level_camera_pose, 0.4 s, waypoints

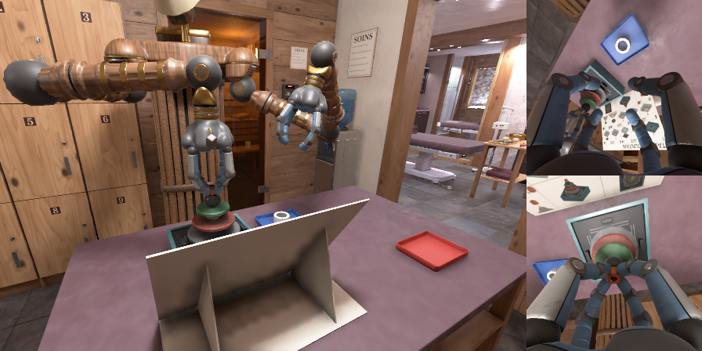R -138 240 618, 0 100 0, -87 0 49, 22, tips 0 -21 178, 20 1 177, 0 20 177, -21 0 178. L 104 151 801, -30 94 -17, 82 34 46, 72, tips 0 46 179, 46 0 179, 0 -46 179, -46 0 179. Base. Camera 469, 0 32 95, 100 -1 0
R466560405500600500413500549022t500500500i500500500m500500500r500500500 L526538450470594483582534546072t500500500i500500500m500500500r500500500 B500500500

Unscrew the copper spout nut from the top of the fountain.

R466560404500600500423500563026t500497500i502500500m500503500r498500501 L526538450470594483581535547072i500500501m500500501r500500501
